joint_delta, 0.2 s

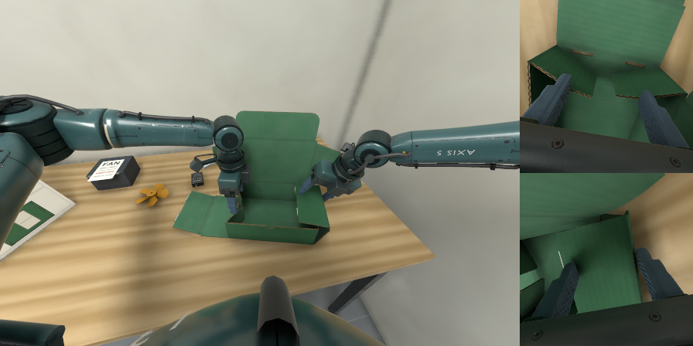R joints 114 43 -126 111 -81 43 -117, 475 -130 96, 23 34 -91, 0 -94 -35, 65. L joints 100 30 -104 101 96 -79 158, 447 97 91, 1 -1 -100, 100 -2 1, 75. Torso joints 316. Base. Head 4 40. Camera 112 5 474, 76 5 -64, 7 -100 0

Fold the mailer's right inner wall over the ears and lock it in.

R494414511476436570579497 L488497489496490507498501 T498 B500500500
